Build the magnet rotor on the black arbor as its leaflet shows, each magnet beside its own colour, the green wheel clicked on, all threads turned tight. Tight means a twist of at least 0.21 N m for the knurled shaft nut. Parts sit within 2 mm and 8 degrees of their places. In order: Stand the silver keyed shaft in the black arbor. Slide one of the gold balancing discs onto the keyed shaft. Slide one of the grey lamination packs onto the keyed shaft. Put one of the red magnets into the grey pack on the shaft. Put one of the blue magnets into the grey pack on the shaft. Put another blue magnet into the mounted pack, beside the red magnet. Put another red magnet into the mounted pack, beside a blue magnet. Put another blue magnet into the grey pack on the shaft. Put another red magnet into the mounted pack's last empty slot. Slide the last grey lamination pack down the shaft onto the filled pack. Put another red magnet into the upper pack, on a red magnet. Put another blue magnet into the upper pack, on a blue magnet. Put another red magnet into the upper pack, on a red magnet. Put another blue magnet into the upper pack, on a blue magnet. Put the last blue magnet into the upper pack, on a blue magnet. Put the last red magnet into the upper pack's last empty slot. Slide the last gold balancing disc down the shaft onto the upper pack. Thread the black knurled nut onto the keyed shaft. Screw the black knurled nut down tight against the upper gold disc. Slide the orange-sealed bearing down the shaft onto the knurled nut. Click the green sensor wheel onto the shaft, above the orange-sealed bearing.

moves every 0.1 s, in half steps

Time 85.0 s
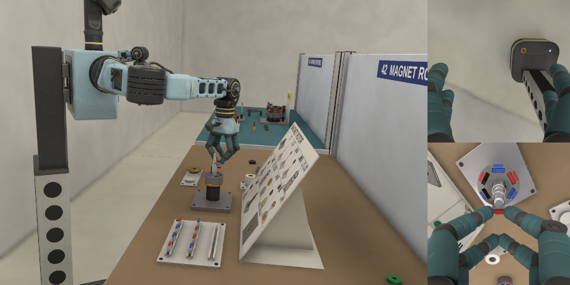C513 R511580536500600500418500558010t519487631i519513631m481506627r481494627e460520479 L415558696500600500544500410112t519566631i519434631m481434631r481566631e340518705

R498514499
R498514499
R498514499
R497512501
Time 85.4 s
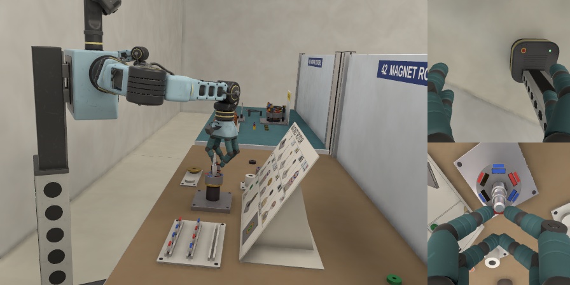C513 R511582536500600500418500558010t519487631i519513631m481506627r481494627e460520479 L415558696500600500544500410112t519566631i519434631m481434631r481566631e340518705

R497510501
R498508499
R498506499
R498506499
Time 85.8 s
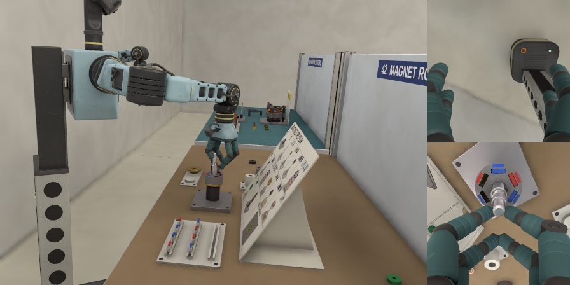C513 R511584536500600500418500558010t519487631i519513631m481506627r481494627e460520479 L415558696500600500544500410112t519566631i519434631m481434631r481566631e340518705

R498508499
R498510499
R498498499
hold
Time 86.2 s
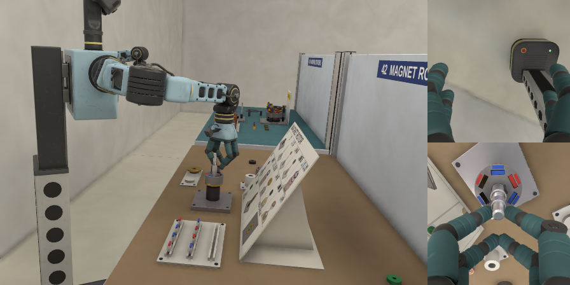C513 R511584536500600500418500558010t519487631i519513631m481506627r481494627e460520479 L415558696500600500544500410112t519566631i519434631m481434631r481566631e340518705

hold
hold
hold
hold
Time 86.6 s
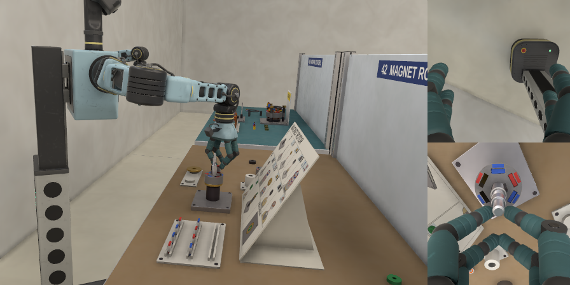C513 R511584536500600500418500558010t519487631i519513631m481506627r481494627e460520479 L415558696500600500544500410112t519566631i519434631m481434631r481566631e340518705

R498484499
R498468499
R498454499
R498454499
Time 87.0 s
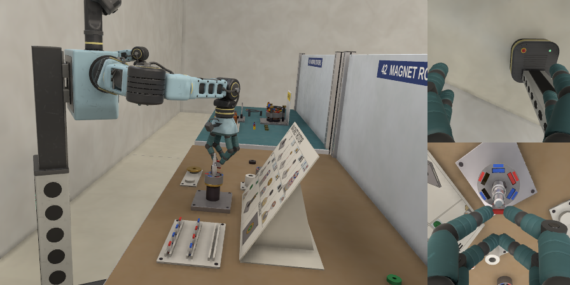C513 R511579536500600500418500558010t519487631i519513631m481506627r481494627e460520479 L415558696500600500544500410112t519566631i519434631m481434631r481566631e340518705

R498466499
hold
R498494499
hold
hold
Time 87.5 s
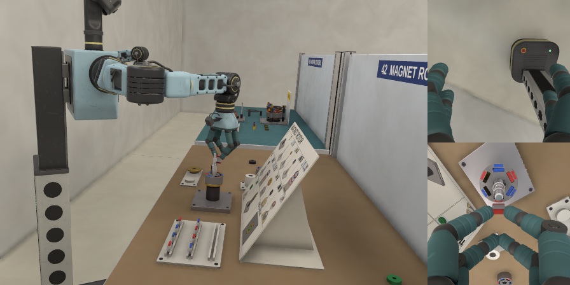C513 R511575536500600500418500558010t519487631i519513631m481506627r481494627e460519479 L415558696500600500544500410112t519566631i519434631m481434631r481566631e340518705

R497502501500498500500
R497506501
R497510501
R498512499
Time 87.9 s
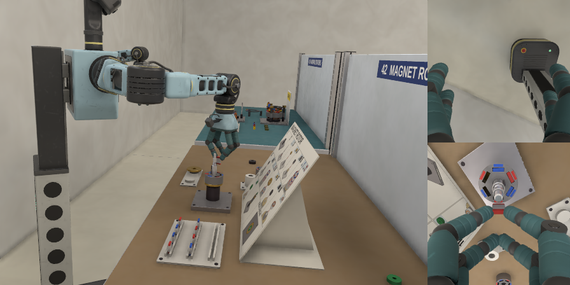C513 R511577536500600500418500557010t519487631i519513631m481506627r481494627e460519479 L415558696500600500544500410112t519566631i519434631m481434631r481566631e340518705

R498514499
R498514499
R498514499
R498512499
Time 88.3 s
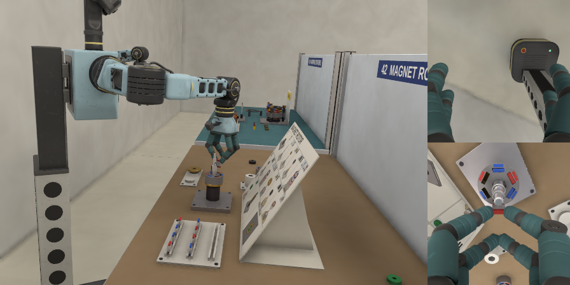C513 R511579536500600500418500557010t519487631i519513631m481506627r481494627e460520479 L415558696500600500544500410112t519566631i519434631m481434631r481566631e340518705

R498512499
R498514499
R498514499
R498514499
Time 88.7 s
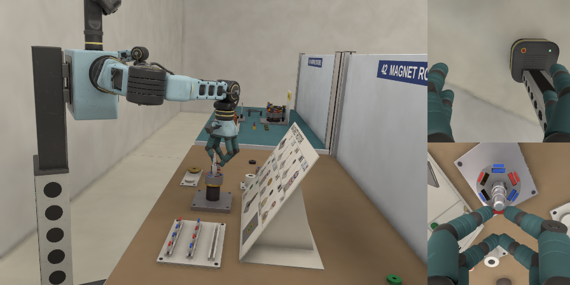C513 R511582536500600500418500557010t519487631i519513631m481506627r481494627e460520479 L415558696500600500544500410112t519566631i519434631m481434631r481566631e340518705

R498512499
R497510501
R497508501
R498506499
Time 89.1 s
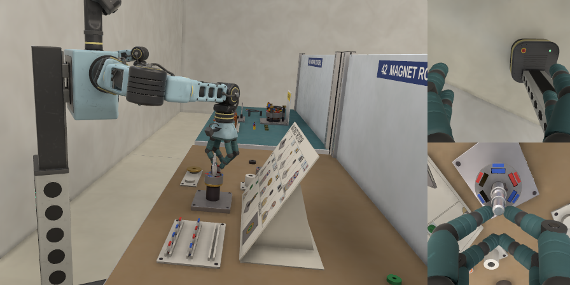C513 R511584536500600500418500557010t519487631i519513631m481506627r481494627e460520479 L415558696500600500544500410112t519566631i519434631m481434631r481566631e340518705

R498506499
R498506499
R498508499
R498498499
